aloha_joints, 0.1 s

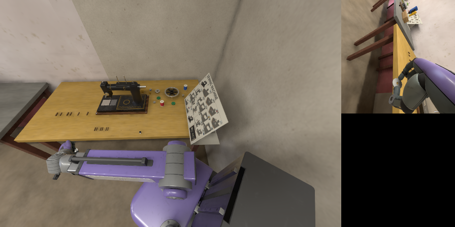R joints -31 82 28 -46 -55 34, 621 203 846, 15 -42 -90, 99 12 11, 3, tips 18 31 104, 18 65 105, 7 33 70, -8 28 64, -17 31 56. Torso joints 593. Base. Head -55 52. Camera -1 111 1566, 35 -50 -79, -82 -58 0
[-0.539, 1.428, 0.028, -0.797, -0.968, 0.601, 0.03, 0.018, 0.031, 0.104, 0.018, 0.065, 0.105, 0.007, 0.033, 0.070, -0.008, 0.028, 0.064, -0.017, 0.031, 0.056, 0.593, 0.000, 0.000, 0.000, -0.958, 0.909]

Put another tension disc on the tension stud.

[-0.540, 1.424, 0.028, -0.799, -0.966, 0.605, 0.00, 0.018, 0.037, 0.101, 0.019, 0.057, 0.101, 0.007, 0.033, 0.071, -0.008, 0.028, 0.063, -0.017, 0.031, 0.057, 0.619, 0.000, 0.000, 0.000, -0.958, 0.908]
